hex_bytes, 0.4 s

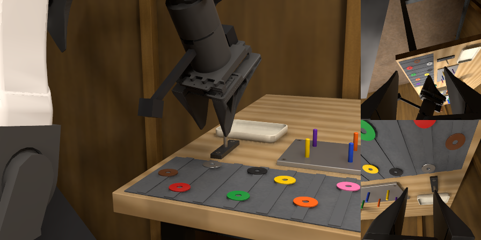R 43 173 662, 31 82 48, -76 -9 64, 42. L -225 67 774, 52 84 -14, 48 -16 87, 75. Camera 249, -1 24 97, 100 3 0

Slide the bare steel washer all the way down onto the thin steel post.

8618349AA8037AA5BE709800800800800800800000
